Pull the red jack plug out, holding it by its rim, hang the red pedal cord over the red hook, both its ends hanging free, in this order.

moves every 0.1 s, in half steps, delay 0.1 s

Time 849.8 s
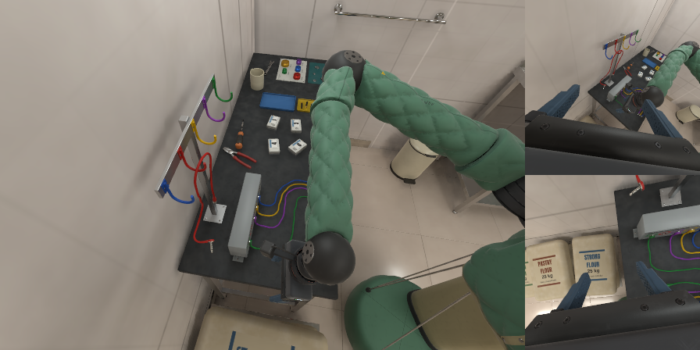C555 R511659287463593502506500600080e561597408 L503572240466552578592499540110e577643146

hold
hold
hold
hold
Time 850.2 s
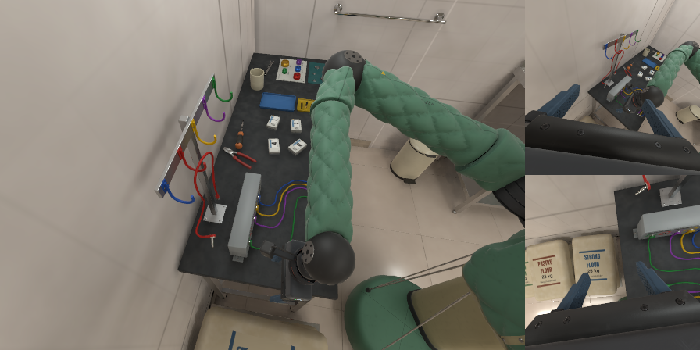C555 R511659287463593502506500600080e561597408 L503572240466552578592499540110e577643146

hold
hold
hold
hold
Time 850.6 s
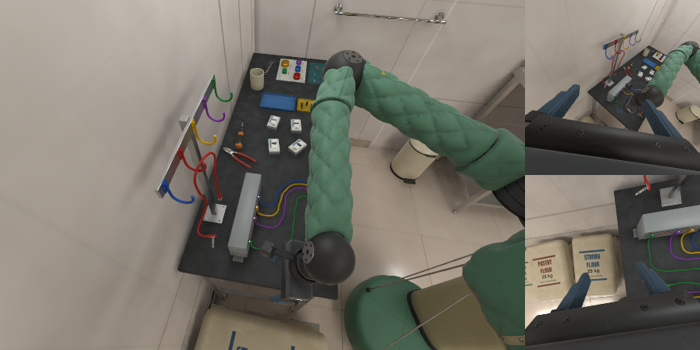C555 R511659287463593502506500600080e561597408 L503572240466552578592499540110e577643146

hold
hold
hold
hold
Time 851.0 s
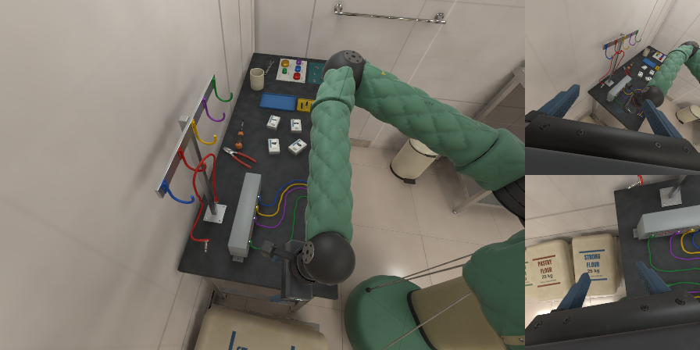C555 R511659287463593502506500600080e561597408 L503572240466552578592499540110e577643146

hold
hold
hold
hold
